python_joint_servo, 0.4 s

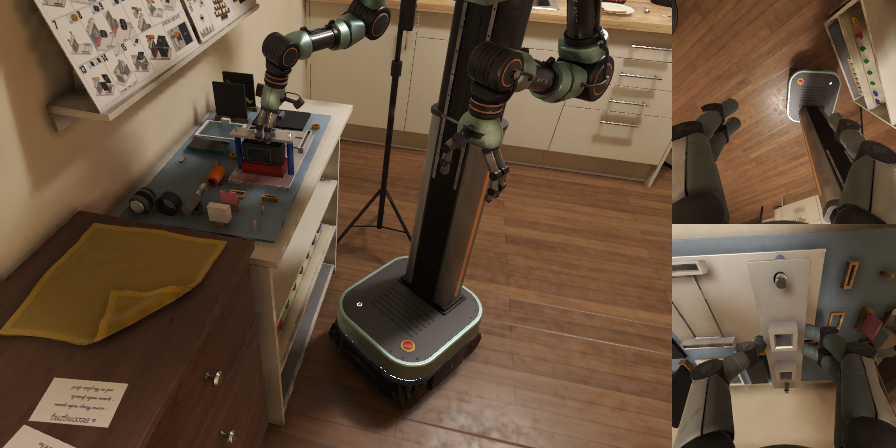R joints -19 13 111 3 -84 -33, 350 -328 147, 15 -15 -98, 78 62 2, 37, tips 0 -27 145, 12 27 147, -12 27 146. L joints -28 8 139 7 -110 96, 252 252 254, 0 0 -100, 0 -100 0, 100, tips 0 60 146, 12 -58 147, -12 -58 147. Torso joints 932. Base. Camera 991 671 789, -52 -57 -63, -75 66 2
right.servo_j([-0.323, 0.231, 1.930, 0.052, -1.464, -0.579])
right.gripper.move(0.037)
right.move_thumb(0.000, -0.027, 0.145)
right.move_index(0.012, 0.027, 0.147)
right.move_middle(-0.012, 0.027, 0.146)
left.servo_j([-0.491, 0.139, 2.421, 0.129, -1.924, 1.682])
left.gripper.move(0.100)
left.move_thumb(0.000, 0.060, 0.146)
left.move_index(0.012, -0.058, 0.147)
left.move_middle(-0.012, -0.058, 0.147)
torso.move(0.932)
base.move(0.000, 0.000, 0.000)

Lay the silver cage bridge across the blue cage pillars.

right.servo_j([-0.324, 0.232, 1.937, 0.052, -1.470, -0.579])
right.gripper.move(0.050)
right.move_thumb(0.000, -0.034, 0.145)
right.move_index(0.012, 0.034, 0.147)
right.move_middle(-0.012, 0.034, 0.147)
left.move_thumb(0.000, 0.059, 0.145)
